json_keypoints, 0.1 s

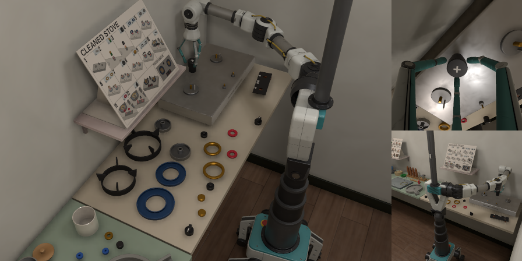R 647 -490 128, -1 2 -100, -99 -16 0, 55, tips 0 -34 200, 29 17 200, -29 17 199. Base. Camera 27 1229 1434, 23 -67 -70, -94 -33 0
{"arm": {"points": [648.4, -492.3, 247.8, 684.6, -483.7, 127.7, 610.3, -495.9, 128.0], "thumb": [0.0, -34.4, 199.6], "index": [29.1, 17.0, 199.6], "middle": [-29.4, 17.2, 199.3]}, "base": [0.0, 0.0, 0.000]}

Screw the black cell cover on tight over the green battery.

{"arm": {"points": [648.7, -492.1, 248.2, 684.9, -482.9, 128.0, 610.4, -496.3, 128.4], "thumb": [0.0, -34.5, 199.6], "index": [29.1, 17.3, 199.6], "middle": [-29.5, 17.2, 199.2]}}
